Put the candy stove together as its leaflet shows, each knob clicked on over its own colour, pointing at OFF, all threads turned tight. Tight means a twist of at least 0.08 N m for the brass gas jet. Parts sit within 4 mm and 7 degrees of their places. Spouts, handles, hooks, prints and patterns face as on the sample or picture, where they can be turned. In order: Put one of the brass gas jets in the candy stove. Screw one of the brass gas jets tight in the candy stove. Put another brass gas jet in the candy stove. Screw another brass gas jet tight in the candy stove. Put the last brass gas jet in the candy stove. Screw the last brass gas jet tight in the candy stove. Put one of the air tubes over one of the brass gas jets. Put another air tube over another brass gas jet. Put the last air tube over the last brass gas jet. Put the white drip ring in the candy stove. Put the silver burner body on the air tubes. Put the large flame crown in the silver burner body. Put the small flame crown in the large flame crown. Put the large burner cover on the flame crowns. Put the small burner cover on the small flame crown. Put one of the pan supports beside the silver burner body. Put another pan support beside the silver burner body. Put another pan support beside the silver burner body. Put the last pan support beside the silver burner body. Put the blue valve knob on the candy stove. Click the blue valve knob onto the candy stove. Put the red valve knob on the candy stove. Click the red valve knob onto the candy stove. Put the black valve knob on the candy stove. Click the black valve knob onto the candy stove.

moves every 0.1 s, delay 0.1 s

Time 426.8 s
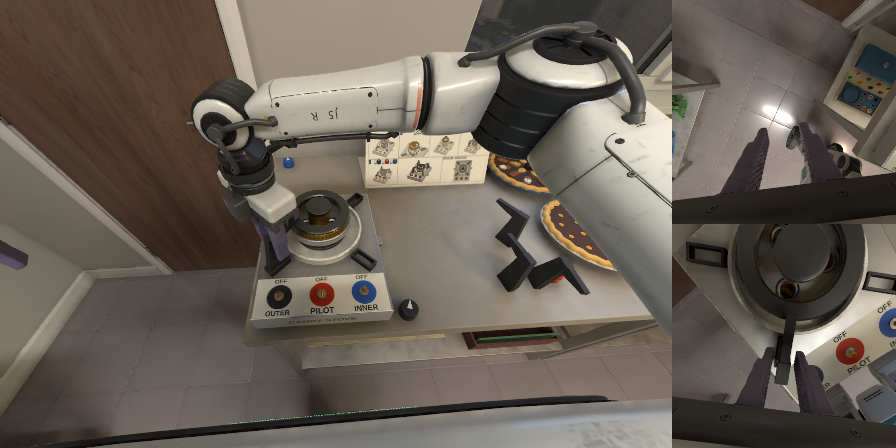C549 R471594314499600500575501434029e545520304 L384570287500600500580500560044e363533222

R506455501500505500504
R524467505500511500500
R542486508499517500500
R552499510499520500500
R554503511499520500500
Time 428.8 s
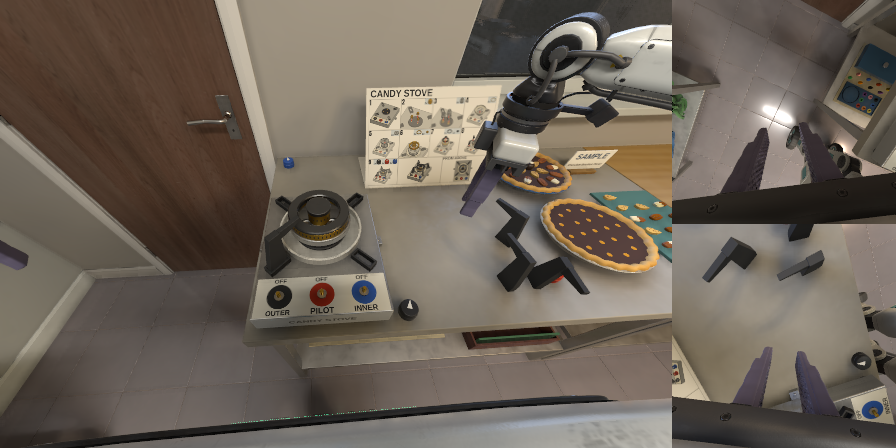C549 R573585335499600500454500411033e620519277 L384570287500600500580500560044e363533222

R554504511500519500500
R554504510500519499500
R553504510500520499500
R551508511500519499500e505503492
R546513510500518499500e503503495
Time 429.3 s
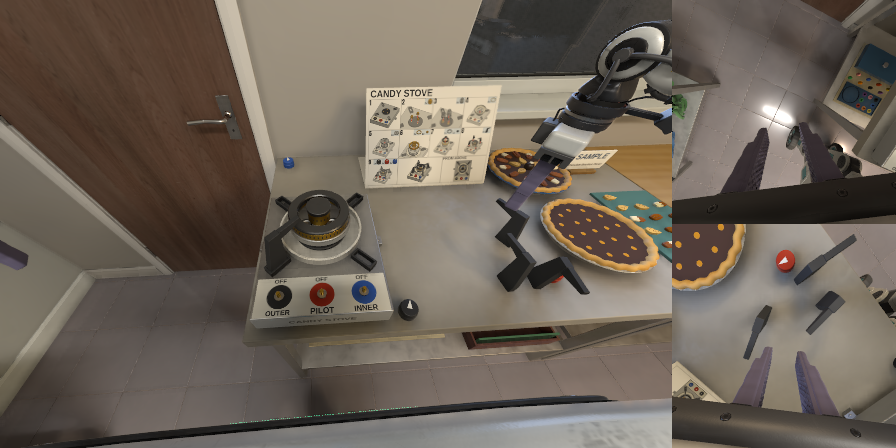C549 R602587340499600499424499435033e626523270 L384570287500600500580500560044e363533222

R530517507501514499500e502505498
R514520503501510499500
R504513501500505499500
hold
hold
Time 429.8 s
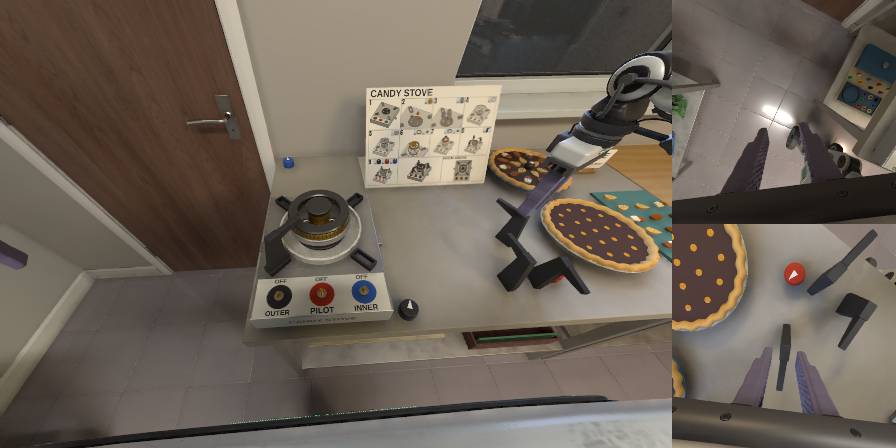C549 R614595343500600499413500451033e627526269 L384570287500600500580500560044e363533222

hold
R499509499501500500500
R499518498
R500523498
R500523500
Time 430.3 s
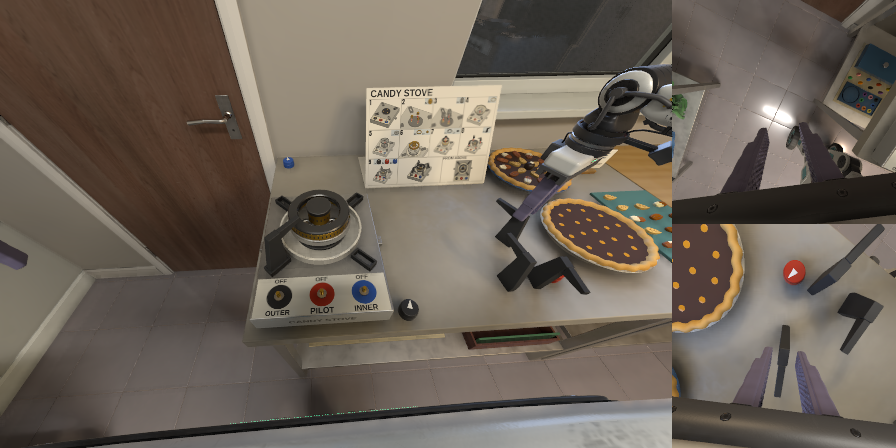C549 R613601342500600500413500450033e627528268 L384570287500600500580500560044e363533222

R500523501
R500523501
R500520500
R500515500
R500508500
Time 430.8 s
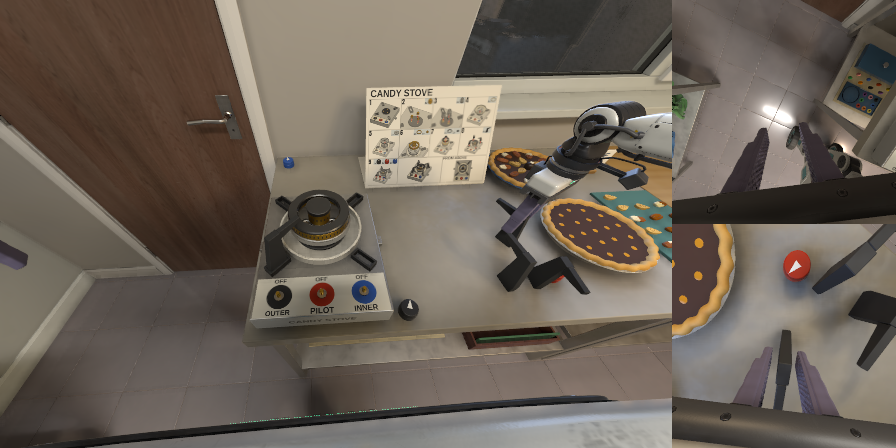C549 R613612342500600500413500450033e627530269 L384570287500600500580500560044e363533222

hold
hold
R500500500500500501466
hold
hold
hold
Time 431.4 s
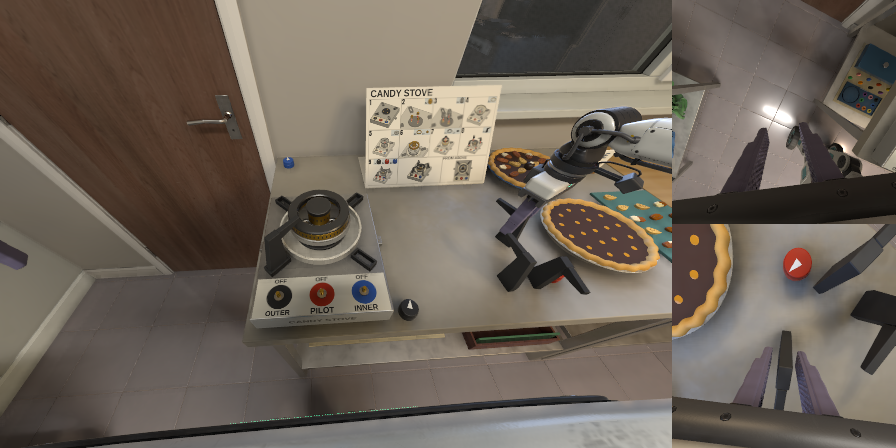C549 R613613342499600500413500450033e627531270 L384570287500600500580500560044e363533222

hold
hold
hold
hold
R499488500500497500500
R495478501500493500500
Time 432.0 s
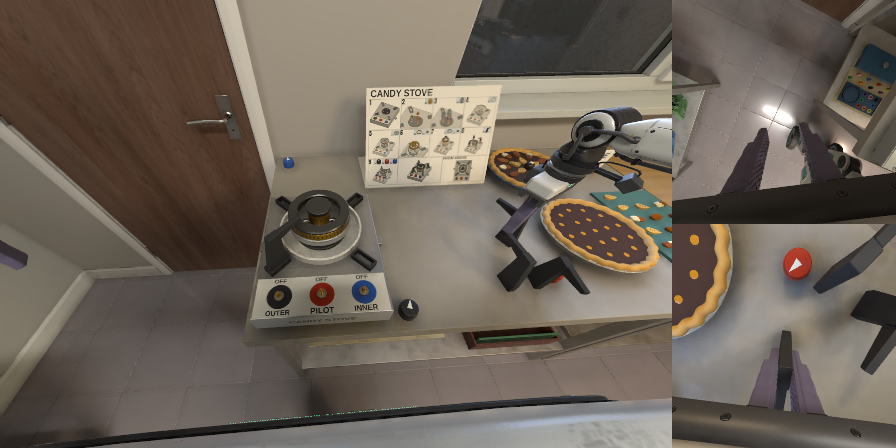C549 R613613342500600500413500450014e627531269 L384570287500600500580500560044e363533222

R479474504501486500500
R462477507500479499500e490488514
R452482509500475499500e486488519
R449486509500474500500e483490522
R450489508500474500500
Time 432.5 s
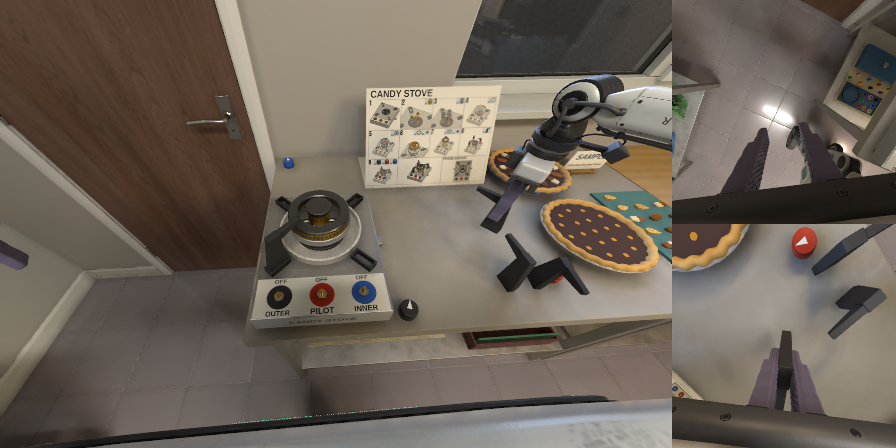C549 R596602345500600500436501423014e624527274 L384570287500600500580500560044e363533222

R449489509500474500500
R449490509500474501500
R449489509500475501500
R449489509500475500500
R449489509500474500500
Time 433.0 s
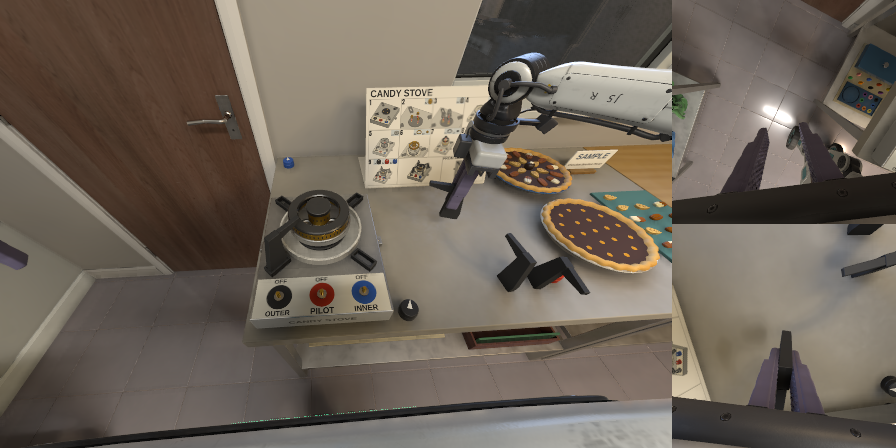C549 R568597350500600500480500402014e612524286 L384570287500600500580500560044e363533222

R449489509500474500500e467492521
R449490509500475500500e464492520
R449489509500475500500
R450489508500474501500
R450489509501474501500
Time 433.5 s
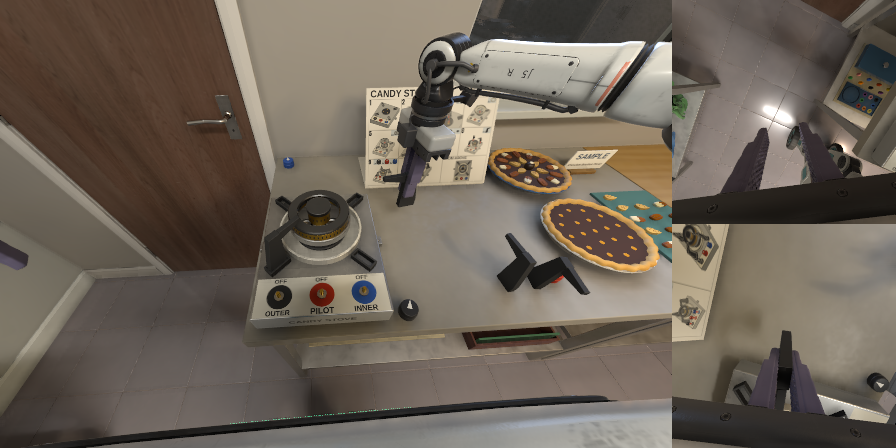C549 R540592355500600499529499404014e592521299 L384570287500600500580500560044e363533222

R450489509501475500500
R450490509500475500500
R454492508500476500500
R467499505501481500500
R481506503501487500500
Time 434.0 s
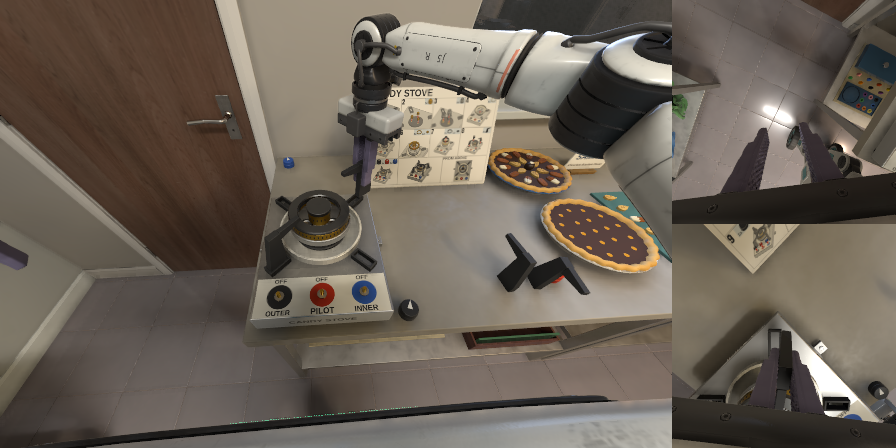C549 R514588359500600499569499428014e568521305 L384570287500600500580500560044e363533222

R493506502500494501500
hold
hold
hold
hold
hold
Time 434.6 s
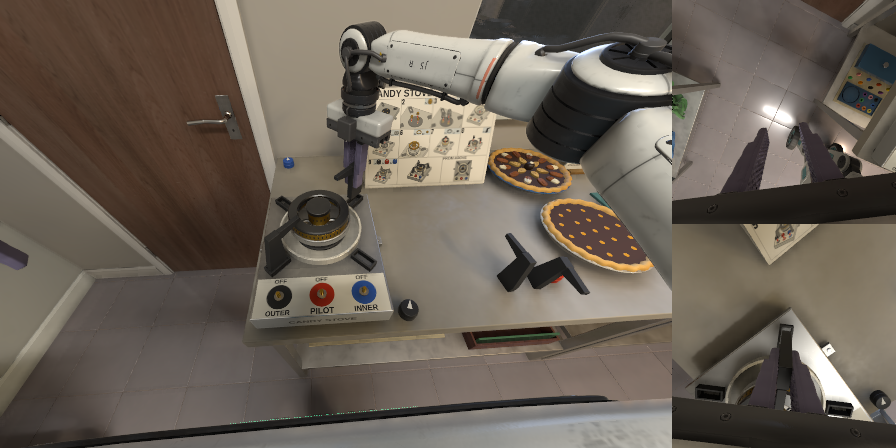C549 R511590360500600499575500434014e563523306 L384570287500600500580500560044e363533222

R500506500500499499500
R500513500
R500514500
R500510500
R500509499
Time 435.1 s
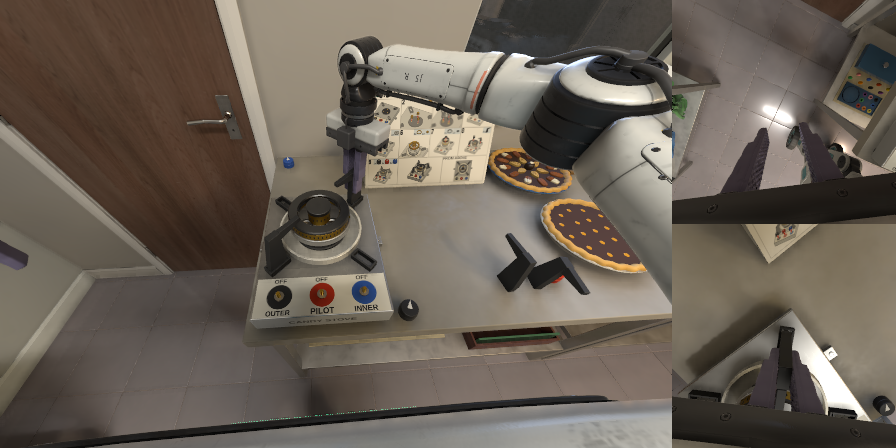C549 R511595360501600499575499434014e563525306 L384570287500600500580500560044e363533222

R500508499
hold
hold
R500501500
hold
R500499500
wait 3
R500500500500500500515
hold
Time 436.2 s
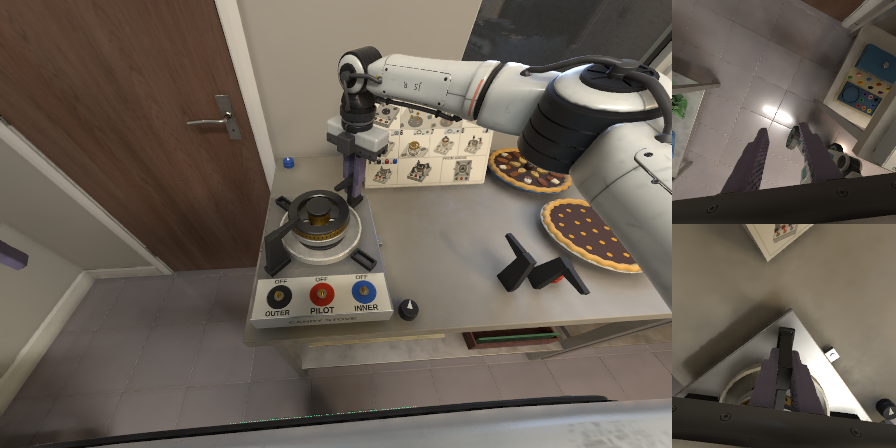C549 R511598360501600499575499434014e563527306 L384570287500600500580500560044e363533222

hold
hold
hold
hold
hold
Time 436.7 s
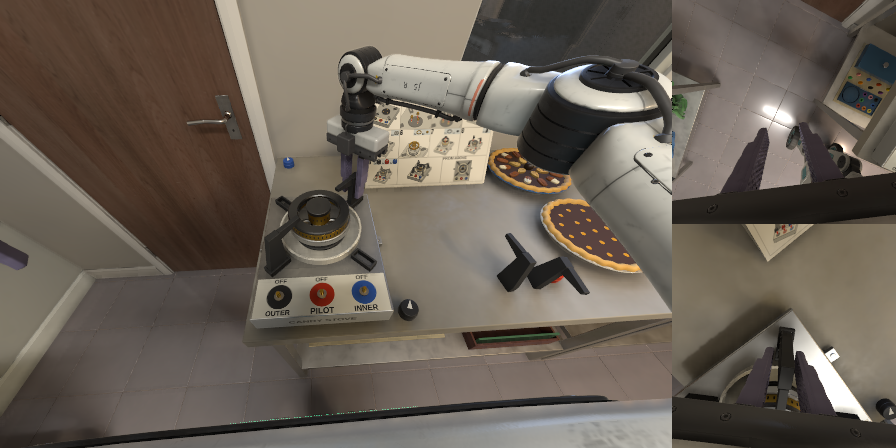C549 R511598360500600499575499434029e563527307 L384570287500600500580500560044e363533222

hold
hold
hold
hold
R500490500
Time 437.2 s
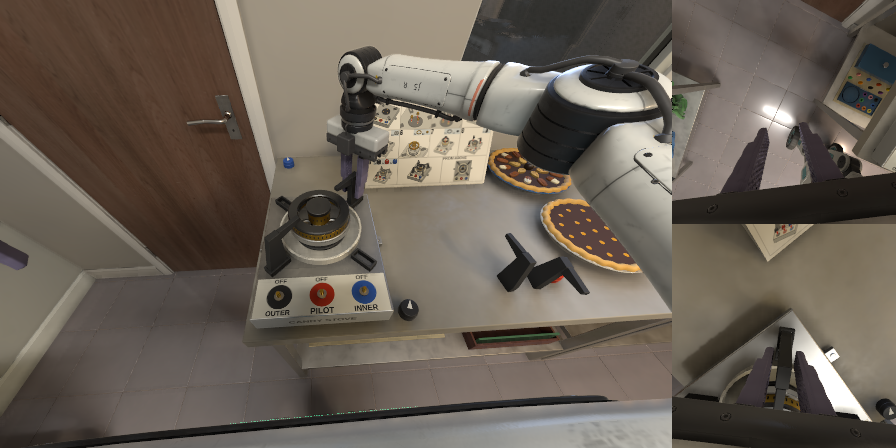C549 R511598360501600499575499434029e563527307 L384570287500600500580500560044e363533222

R500477500
R501463500501502500500
R503457498500506500504
R517466490500516500500
R533483482500526500500
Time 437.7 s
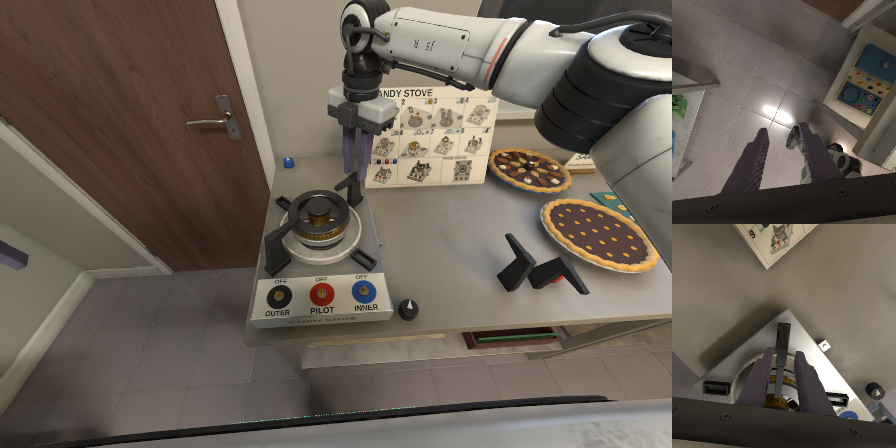C549 R513581360500600500570500429029e563520305 L384570287500600500580500560044e363533222

R544496477500531500500
R546503475500532500500
R546506475499531500500
R546506474499531500500e549498478
R546506474499532500500e546498475
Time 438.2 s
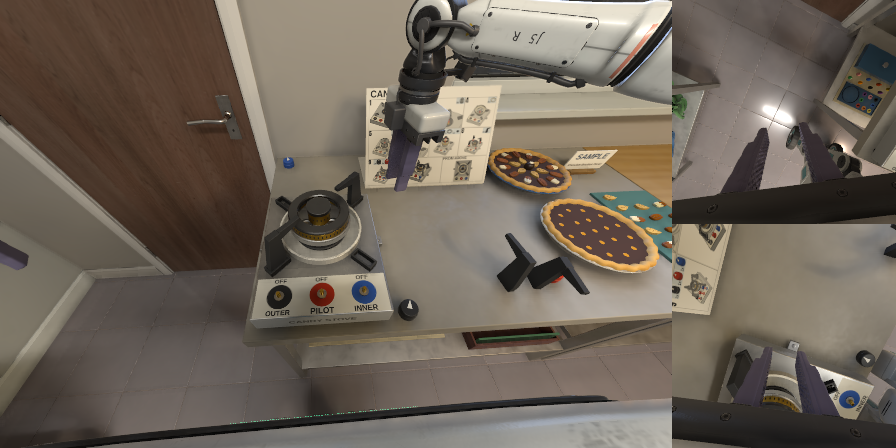C549 R536580347500600501521500402033e590516299 L384570287500600500580500560044e363533222

R546506474499532500500e543501473
R546506475499531500500e541504471
R546505475500531500500e538505469
R546506475499532500500
R545505475499532500500
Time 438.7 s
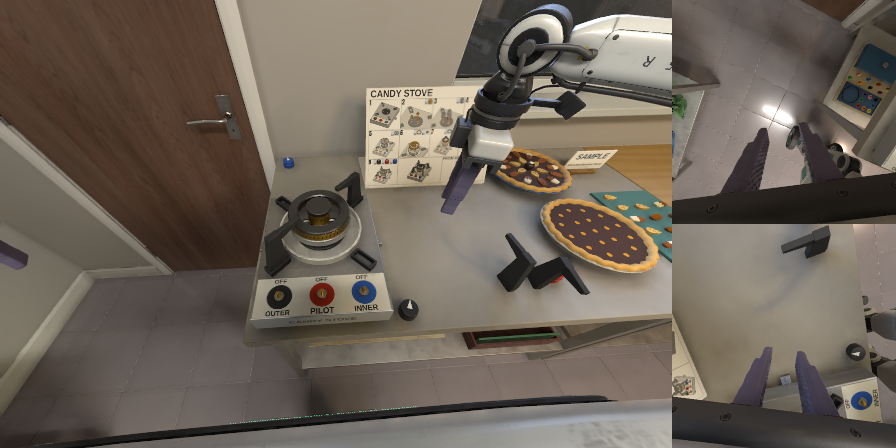C549 R561583333500600501461501408033e614517283 L384570287500600500580500560044e363533222

R545505475499531500500
R545505475500531500500
R546506475500531500500
R545507475499531499500
R543510476499530499500
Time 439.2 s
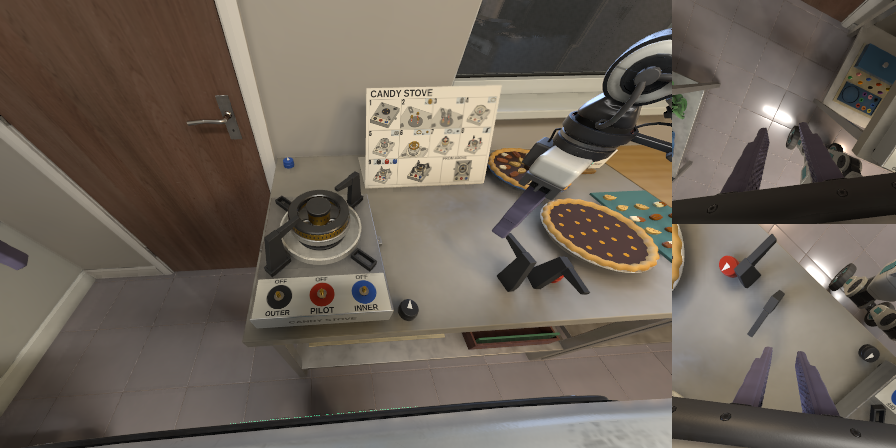C549 R586586319499600501416500446033e631525261 L384570287500600500580500560044e363533222

R537514479499528500500
R524519487499523500500
R511519495500516499500
R503512499500508499500
hold
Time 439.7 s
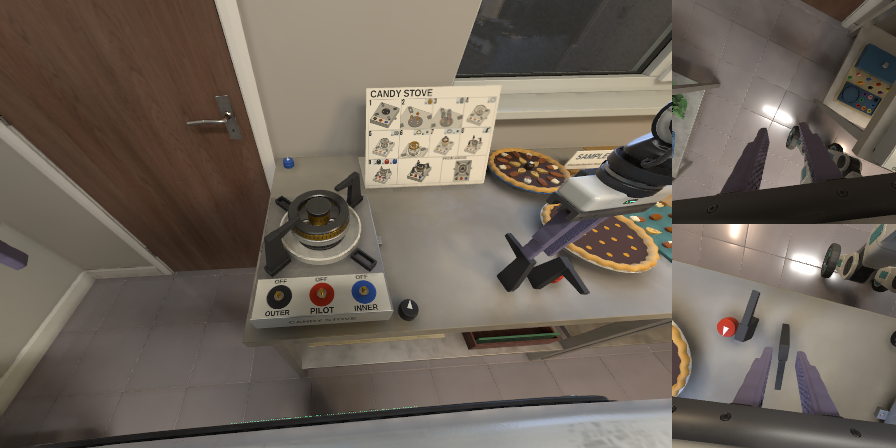C549 R600595311500600501401500485033e637533246 L384570287500600500580500560044e363533222

R500500500
hold
R500501500
R500509500499499500500
R500517500
R500522500500499500500
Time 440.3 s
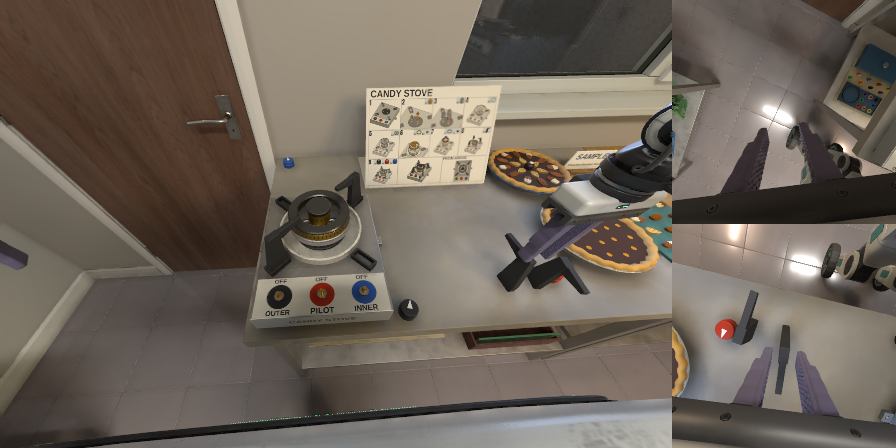C549 R600598311500600500401500485033e637533246 L384570287500600500580500560044e363533222

R500523500
R500523500
R500523500
R500520500
R500515500
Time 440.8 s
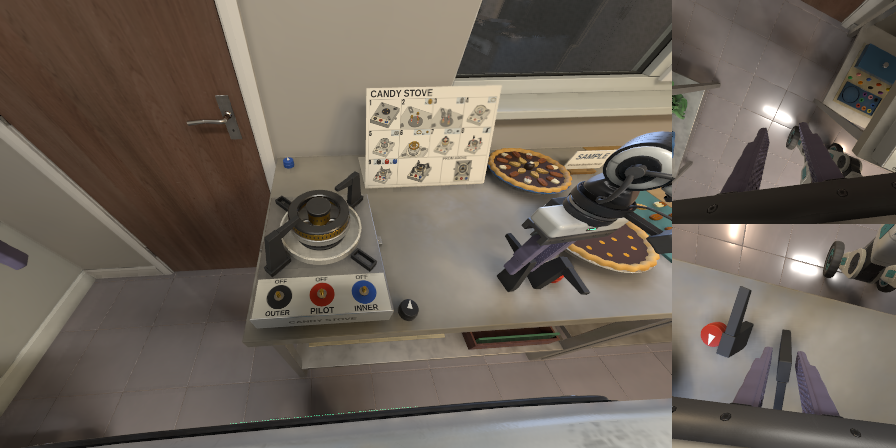C549 R600611311500600500401500484033e637534246 L384570287500600500580500560044e363533222

R500508500
hold
hold
R500499500500500500466
hold
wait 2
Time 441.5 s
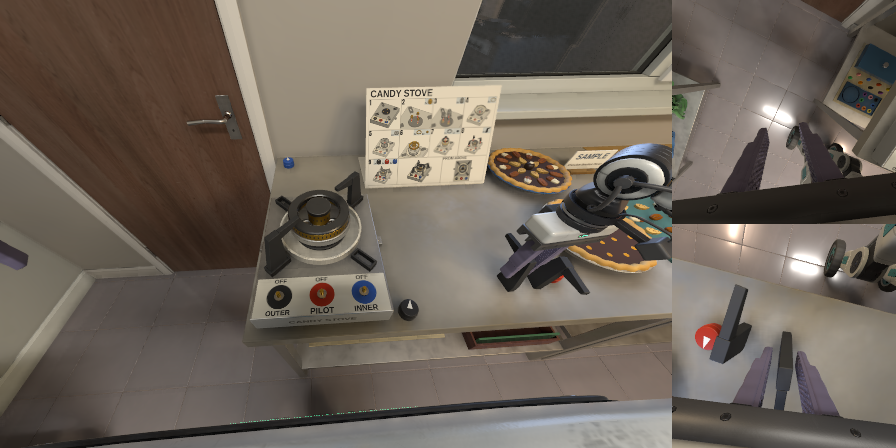C549 R600613311500600500401500485033e637535247 L384570287500600500580500560044e363533222

hold
hold
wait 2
R498488500500499500500
R494477501500497500500
R477473502500493500500e496489512
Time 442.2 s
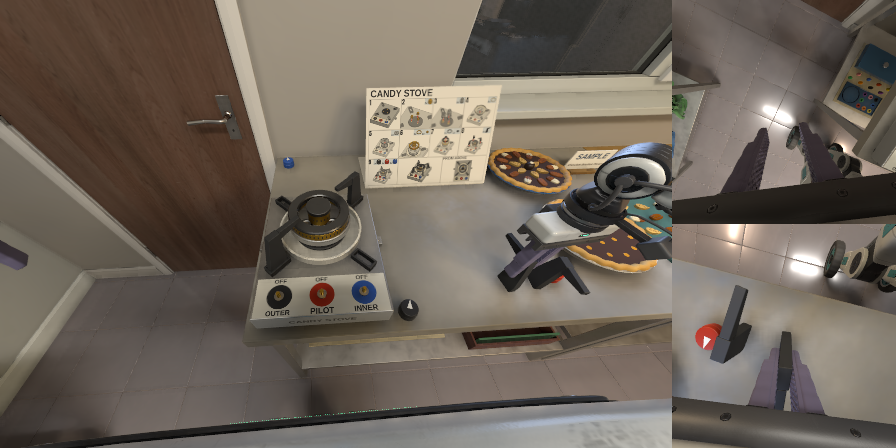C549 R600612311500600500401500484014e636535247 L384570287500600500580500560044e363533222

R459476503500489500500e492484525
R449481504500488500500e488482533
R446485503500488500500
R446486503500488500500
R446487503500488501500
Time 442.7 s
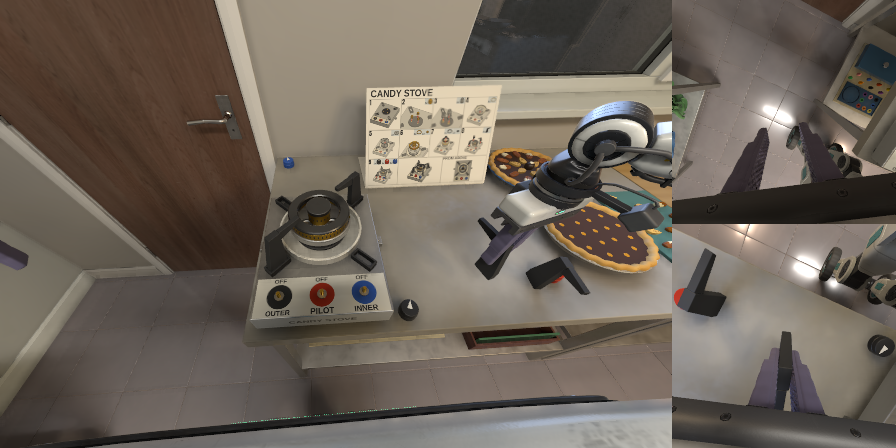C549 R579600313501600500406501466014e631527260 L384570287500600500580500560044e363533222

R445487503500489501500e473482538
R446487503500489501500e468480537
R446486504500488501500
R446486504501488501500
R446487503501488500500
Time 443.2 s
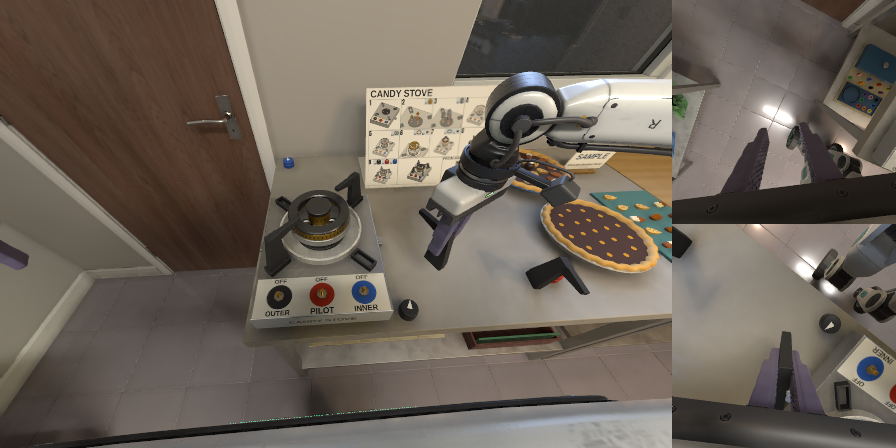C549 R549594315500600499416500446014e615517282 L384570287500600500580500560044e363533222

R446487503500488500500
R447487504500488501500
R451489503500489501500e459491519
R464497502500492501500e469495513
R479505502501494501500e482502508
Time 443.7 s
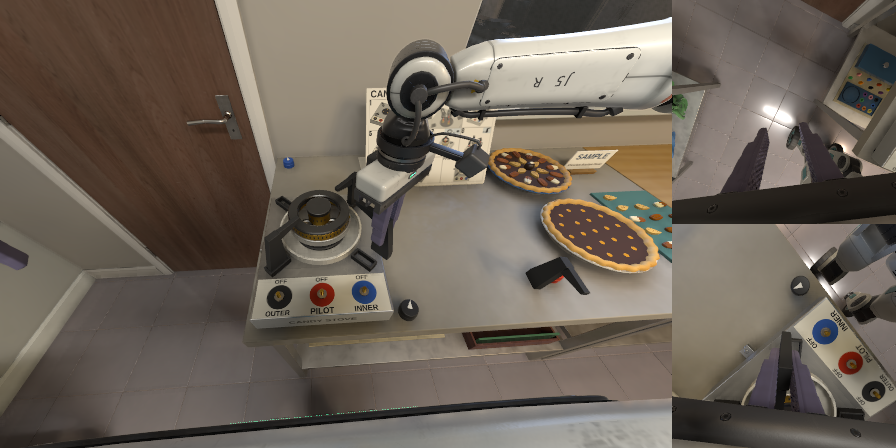C549 R520588316501600499430500428014e591512297 L384570287500600500580500560044e363533222

R492506501e493502503
hold
hold
hold
R500504499
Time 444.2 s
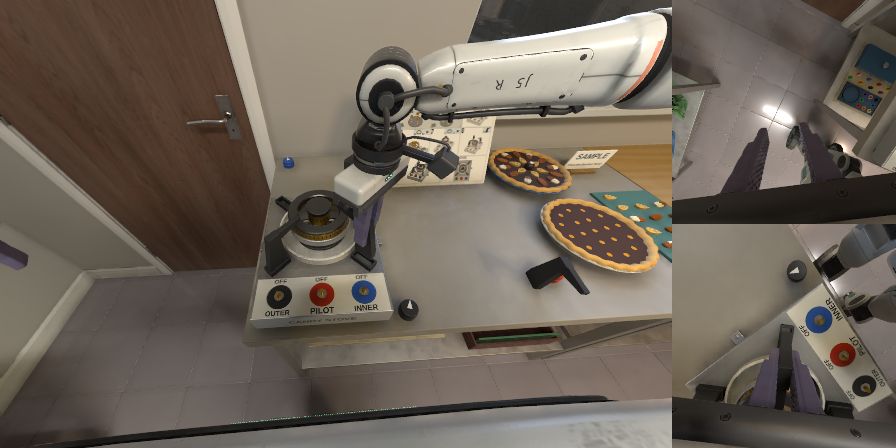C549 R514590317500600500434500425014e587512299 L384570287500600500580500560044e363533222

R500509498
R501511498
R501509499
R500508500500501500500
R500507500
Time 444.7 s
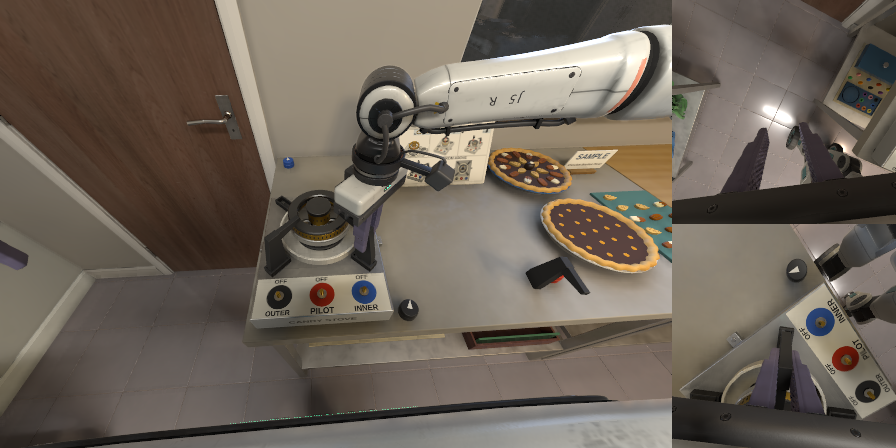C549 R515594316500600500434500425014e587514299 L384570287500600500580500560044e363533222

R500506500
R500505500
R500503500
hold
hold
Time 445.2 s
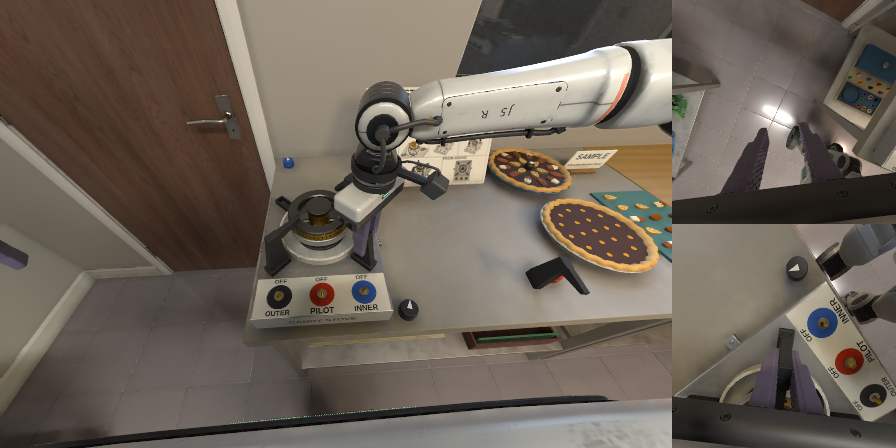C549 R515598316500600500433500425014e586516300 L384570287500600500580500560044e363533222

R500499500
hold
hold
hold
R500500500500500500515
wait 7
R500490500
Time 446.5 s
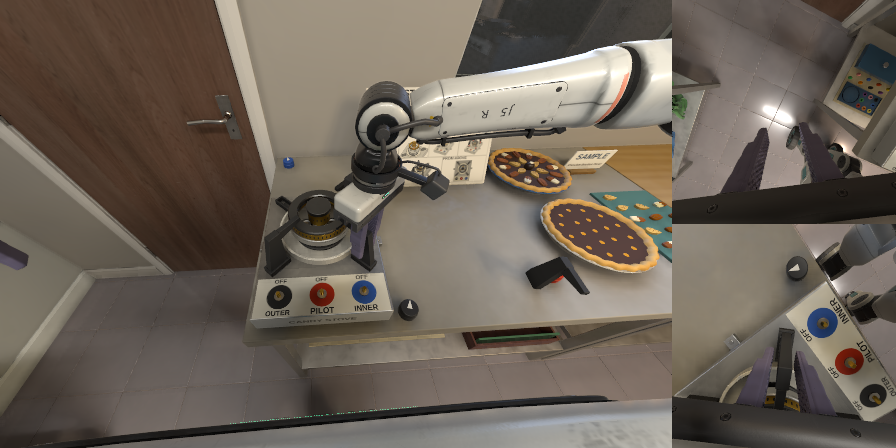C549 R515597316500600500433500425029e586516300 L384570287500600500580500560044e363533222

R500477500
R500463500
R503457499500502500504
R520468498500507500500
R538485498499511500500
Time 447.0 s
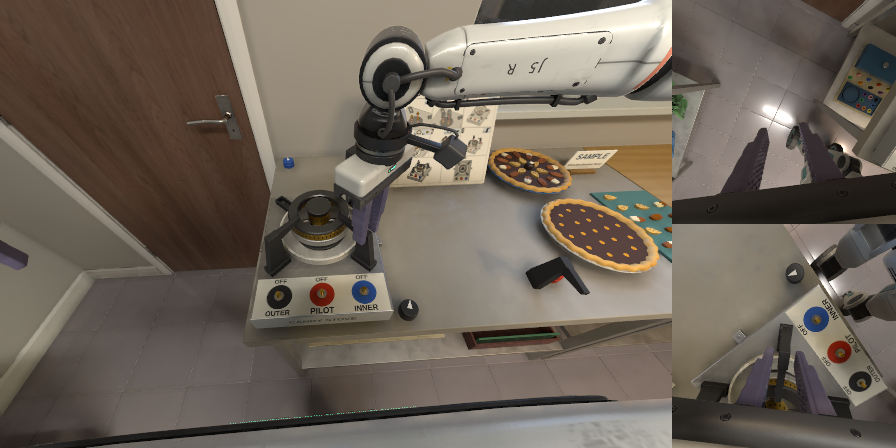C549 R515583316500600500433500426029e588510297 L384570287500600500580500560044e363533222

R548498497499512500500
R551504497500513499500e542506476
R552507497500513499500e541506472
R551507496500513500500
R551507497500513500500
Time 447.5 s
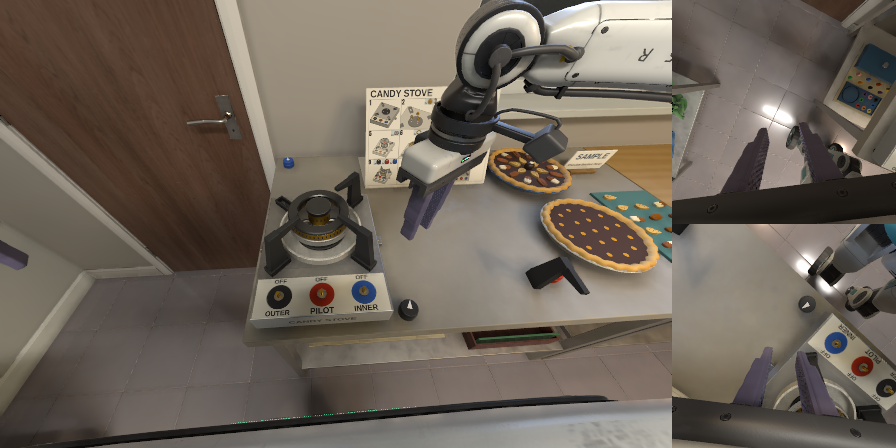C549 R540581315500600500418500443033e609511285 L384570287500600500580500560044e363533222

R552507497499513499500
R552507497499512499500
R552507496500512499500
R552507496500513499500
R551507497500513499500
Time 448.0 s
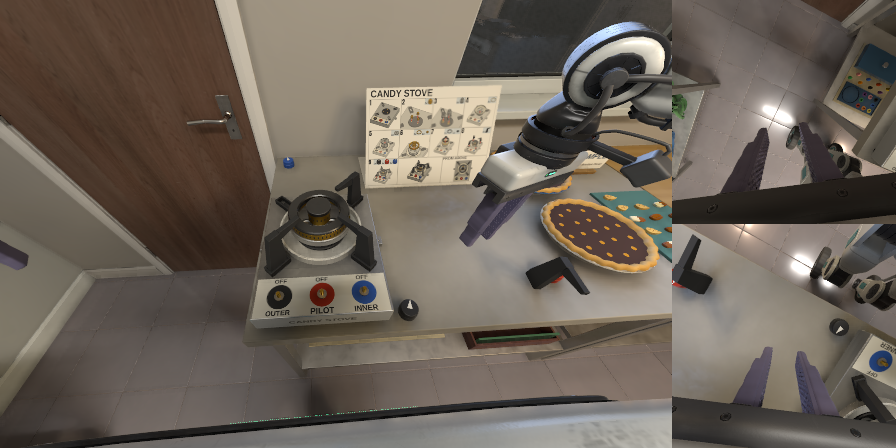C549 R568585313499600500406499465033e628521266 L384570287500600500580500560044e363533222

R551507497500513499500
R552507497500513499500
R552507497500512499500
R551507497500512499500
R550506497500512499500
